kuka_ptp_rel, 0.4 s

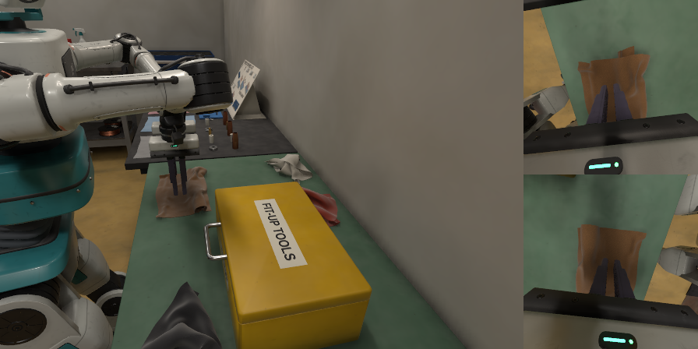R joints 94 5 -109 103 90 -71 19, 345 37 47, 1 0 -100, -98 20 0, 14. L joints 95 43 -113 120 -96 72 156, 369 165 47, 0 0 -100, 98 -21 0, 14. Torso joints 363. Base. Camera 215 -765 511, 40 79 -46, 90 -43 3

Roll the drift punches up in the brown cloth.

R: PTP_REL {A1 -2.85, A2 -1.19, A3 -2.07, A4 -0.91, A5 -3.17, A6 1.66, A7 1.33}
L: PTP_REL {A1 -3.18, A2 -0.21, A3 -1.70, A4 -0.23, A5 -4.17, A6 -2.15, A7 1.32}
SET_torso({t1 -1.0})
